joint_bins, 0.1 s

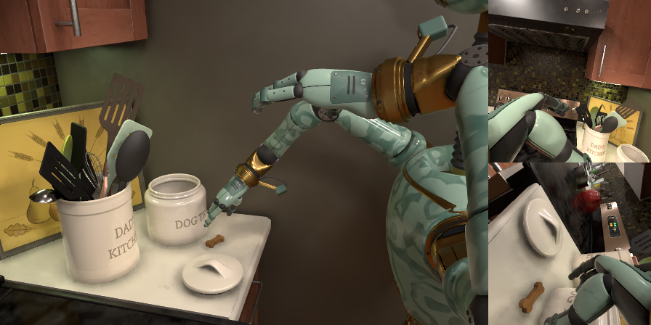R joints 128 -8 -23 94 105 -45 -160, 517 -188 77, 43 -21 -88, 48 87 3, 44, tips 13 1 105, 13 77 105, 5 37 62. L joints 153 68 107 124 100 82 -69, 301 139 436, 49 -71 -50, -87 -43 -23, 81, tips 13 10 103, 18 -89 104, 3 -89 105. Torso joints 732. Camera 250 625 548, 22 -91 -36, -97 -24 -1

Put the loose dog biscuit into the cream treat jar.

128 128 128 129 129 128 127 138 128 128 128 128 128 128 128 128 128 128 128 128 128 128 128 128 255 128 128 128 128 128 128 128 128 128 128
